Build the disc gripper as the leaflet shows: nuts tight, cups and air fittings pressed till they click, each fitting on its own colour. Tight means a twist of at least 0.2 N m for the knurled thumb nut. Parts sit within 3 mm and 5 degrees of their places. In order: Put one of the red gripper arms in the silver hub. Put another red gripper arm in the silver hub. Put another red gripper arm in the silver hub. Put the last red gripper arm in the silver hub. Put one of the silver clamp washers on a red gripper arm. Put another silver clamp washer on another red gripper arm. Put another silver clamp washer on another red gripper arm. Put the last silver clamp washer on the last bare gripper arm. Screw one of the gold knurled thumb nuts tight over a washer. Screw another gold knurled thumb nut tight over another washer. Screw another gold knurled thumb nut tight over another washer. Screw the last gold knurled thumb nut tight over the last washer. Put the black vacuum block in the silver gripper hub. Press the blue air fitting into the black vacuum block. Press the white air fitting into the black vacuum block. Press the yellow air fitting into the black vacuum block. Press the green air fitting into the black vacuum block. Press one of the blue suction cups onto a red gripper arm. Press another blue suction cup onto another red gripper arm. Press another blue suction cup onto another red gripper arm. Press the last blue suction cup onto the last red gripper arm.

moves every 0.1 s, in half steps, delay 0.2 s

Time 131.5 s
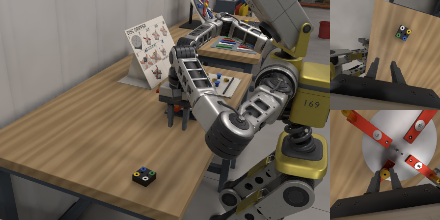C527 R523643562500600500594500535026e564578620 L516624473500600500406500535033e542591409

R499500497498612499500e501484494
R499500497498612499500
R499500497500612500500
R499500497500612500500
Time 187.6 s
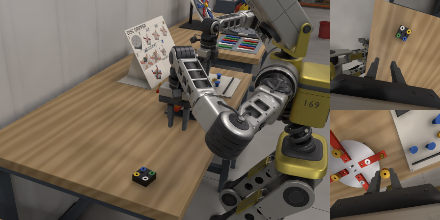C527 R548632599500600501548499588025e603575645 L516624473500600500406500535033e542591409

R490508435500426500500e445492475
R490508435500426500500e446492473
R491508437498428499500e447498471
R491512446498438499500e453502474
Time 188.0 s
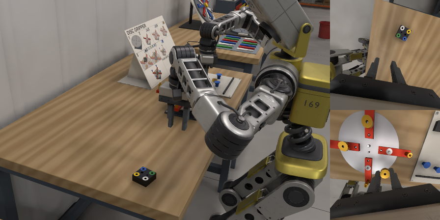C527 R546633585500600501494499600025e591574640 L516624473500600500406500535033e541591409

R492514458500450500500
R497520474499470502500
R499524488499486502500
R500516496
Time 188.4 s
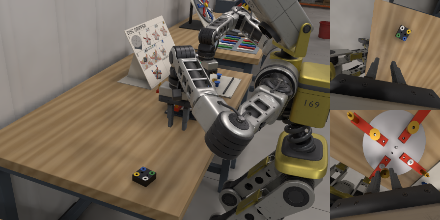C527 R544636573501600501449500586025e581574634 L516624473500600500406500535033e541591409

hold
R500500500
hold
hold
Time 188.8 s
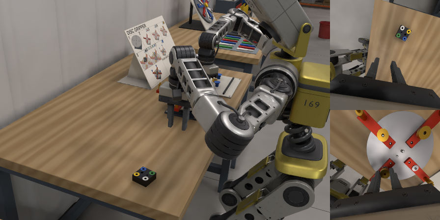C527 R544639571500600500444500583025e579576634 L516624473500600500406500535033e542591409

R502502501
R502506501
R502510501
R502510501
R500510500
R499510502
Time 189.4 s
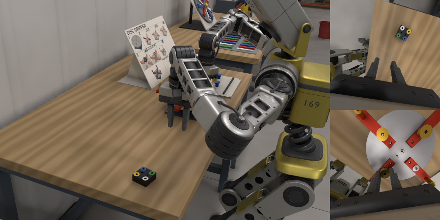C527 R544640571500600500444500583025e579576634 L516624473500600500406500535033e542591409

R500508500
hold
hold
R499500502
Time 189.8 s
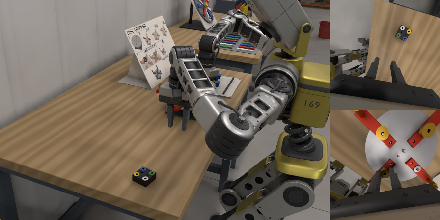C527 R544642571500600500444500583025e579577634 L516624473500600500406500535033e542591409

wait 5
R499500502500526500500
R499500502500554500500
R499500502500582500500
R499500502500602500500e502486496
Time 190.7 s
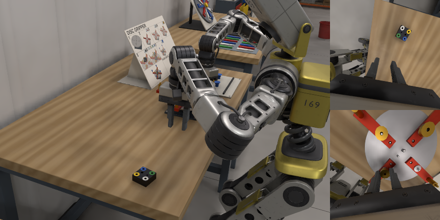C527 R544642571500600500450500587025e579577634 L516624473500600500406500535033e542591409

R499500502500612500500
R499500502500614500500
R499500502500614500500e502484496
R499500502500612500500
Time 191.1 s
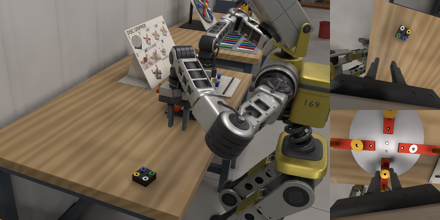C527 R544642572500600500517500598025e579575633 L516624473500600500406500535033e542591409

R501500503500612500500
R501500503500614500500e504482493
R501500503500614500500
R501500503503612499500
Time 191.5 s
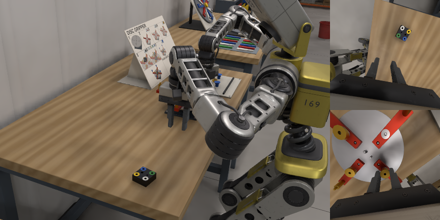C527 R544642572500600500585500553025e579572633 L516624473500600500406500535033e542590409

R501500503501612498500e502480492
R499500502500612500500
R500500500502612501500
R500500500502612501500
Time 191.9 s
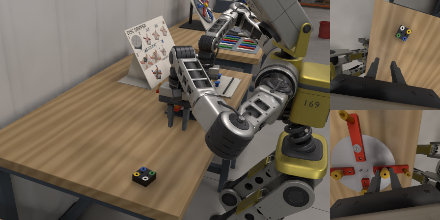C527 R544642572501600500596499472024e580568631 L516624473500600500406500535033e542591409

R500500500502612501500e503478490
R500500500502612501500
R499500502502612501500e502474487
R499500502503612499500
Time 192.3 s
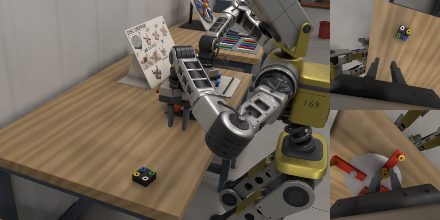C527 R544642572500600500543500410024e581565630 L516624473500600500406500535033e542591409

R499500502503614499500
R499500502502614501500e504474484
R499500502502612501500
R499500502501612498500
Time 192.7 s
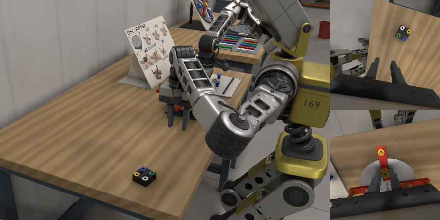C527 R544642571500600500461500408024e581560628 L516624473500600500406500535033e542590409

R499500502501612498500e502470479
R499500502503608499500
R499500502503592499500
R499500502501568498510
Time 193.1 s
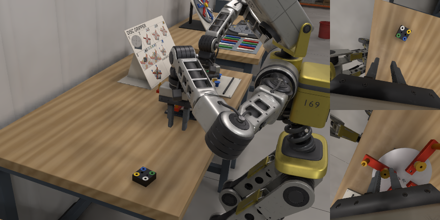C527 R544642571500600499406500467024e582554624 L516624473500600500406500535033e542591409

R499500502500538500500
hold
hold
hold
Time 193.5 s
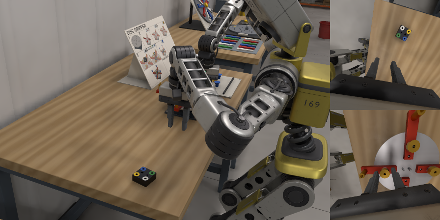C527 R544642572500600500402500518034e582550621 L516624473500600500406500535033e542591409

hold
R500500500500468500500
R500500500500434500500
R500500500500408500500
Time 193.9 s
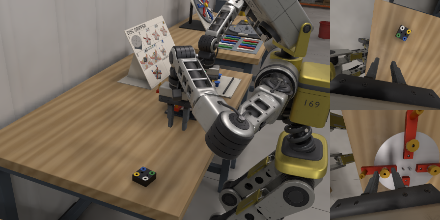C527 R544642571500600500401500516034e582550621 L516624473500600500406500535033e542591409

R500500500500390500500
R500500500500382500500e496526516
R500500500500380500500
R500500500500380500500
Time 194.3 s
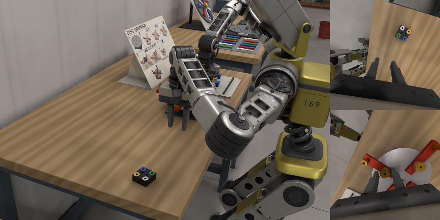C527 R544642571500600500416500446034e581555625 L516624473500600500406500535033e542591409

R502500501500380500500
R499500502500380500500e498520513
R500500500500380500500
R500500500500380500500
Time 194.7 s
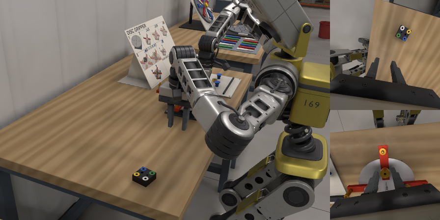C527 R544642572500600500489500401034e581561628 L516624473500600500406500535033e542591409

R502502501498380499500e498520508
R500500500498380499500
R500500500500382500500
R500500500500382500500
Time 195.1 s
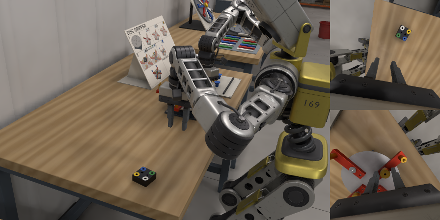C527 R544642572501600500571499430034e580566630 L516624473500600500406500535033e542591409

R500500500500380500500e497516505
R500500500500380500500
R500500500500380500500
R500502500498380499500e498514504
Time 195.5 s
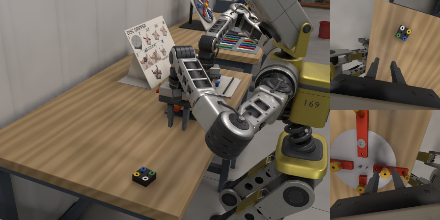C527 R544642572500600500599500511034e580570632 L516624473500600500406500535033e542591409

R500500500498380499500
R500500500500380500500
R500500500500380500500
R500500500500380500500e497510501
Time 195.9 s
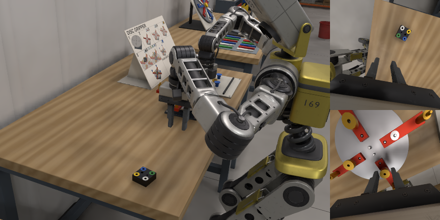C527 R544642572500600500553500585034e579573633 L516624473500600500406500535033e542591409

R500500500500384500500
R500500500500398500500
R500500500500420500466
R500500500500454500500
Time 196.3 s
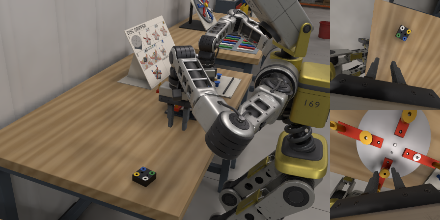C527 R544642572500600500469500595034e579576634 L516624473500600500406500535033e542591409

hold
hold
R500500500500504500500
R500500500500526500500e501490498
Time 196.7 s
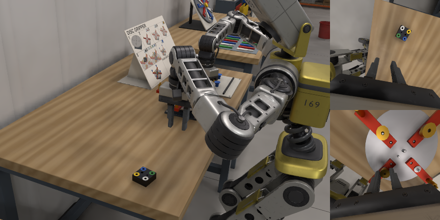C527 R544642572500600500444500583025e579578634 L516624473500600500406500535033e542591409

R500500500500554500500
R500500500500582500500
R500500500500600500500
R500500500500608500500e504484497
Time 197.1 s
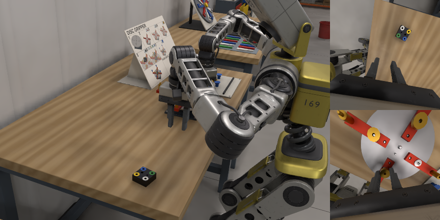C527 R544642572500600500469500595025e579577634 L516624473500600500406500535033e542590409

R500500500500612500500
R500500500501614498500
R500500500500612500500e502486496
R500500500500612500500
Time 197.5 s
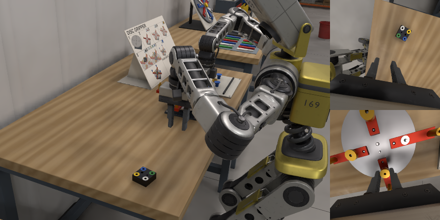C527 R544642571500600500547500588025e579575633 L516624473500600500406500535033e542591409

R500500500501612498500e501482494
R500500500500612500500
R500500500502612501500
R502500501501612498500e502480492
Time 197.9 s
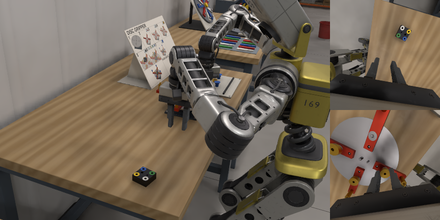C527 R544642571500600500597500524025e580571632 L516624473500600500406500535033e542591409

R502500501500612500500
R502500501500612500500
R502500501501612498500
R502500501501614498500e501478489
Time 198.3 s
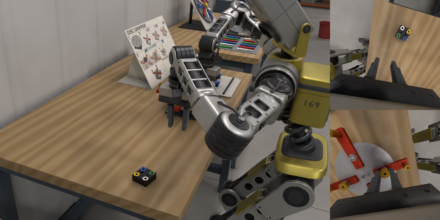C527 R544642571500600500583500444025e580568631 L516624473500600500406500535033e541591409

R502500501500614500500
R502500501502612501500
R502500501501612498500e501476485
R502500501501612498500
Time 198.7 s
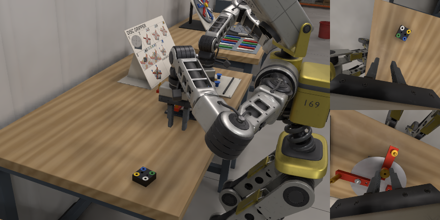C527 R544642571500600500513500401025e581564630 L516624473500600500406500535033e541591409

R502500501501612498500
R502500501500612500500
R502500501503612499500e501472480
R502500501501612498500
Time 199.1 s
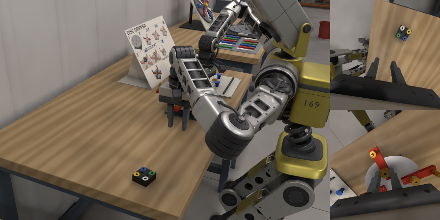C527 R544642572500600499435500424025e581559627 L516624473500600500406500535033e542591409

R500500500500608500500
R500500500501592498500
R500500500501568498510
R500500500500538500509
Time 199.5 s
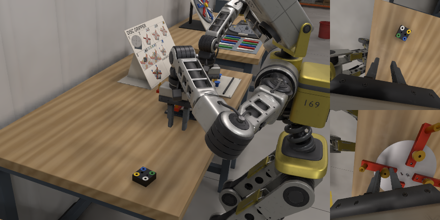C527 R544642572500600500400500495025e582554623 L516624473500600500406500535033e542591409

hold
hold
R500500500
hold
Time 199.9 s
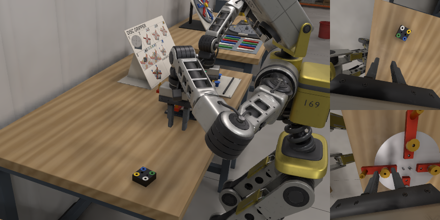C527 R544642572500600500402500519034e582551622 L516624473500600500406500535033e542591409

hold
R500500500500468500500
R500500500500434500500e498512508
R500500500500408500500
R500500500500390500500
R500500500500382500500
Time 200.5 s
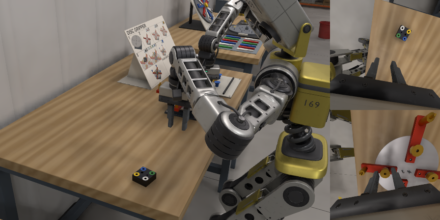C527 R544642572500600500400500495034e582553623 L516624473500600500406500535033e542591409

R500500500500380500500
R500500500500380500500e496522513
R500500500500380500500
R500502500500380500500
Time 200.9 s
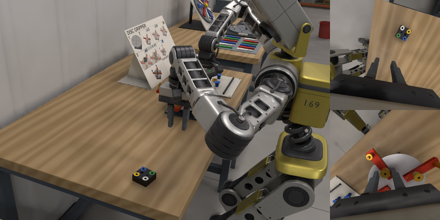C527 R544642572500600500438500422034e581559627 L516624473500600500406500535033e542591409

R500502500500380500500e497522510
R500500500498380499500
R500498500500380500500
R500500500500380500500e498518508
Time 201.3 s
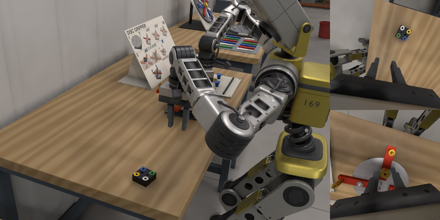C527 R544642572500600500523500403034e580564629 L516624473500600500406500535033e542591409

R500500500500380500500
R500500500498382499500
R500500500498382499500e499516506
R500500500500380500500
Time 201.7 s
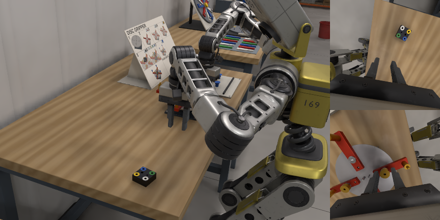C527 R544642572500600500590500457034e580568631 L516624473500600500406500535033e542591409

R500500500500380500500
R500502500500380500500e497514505
R499502502500380500500
R500500500500380500500
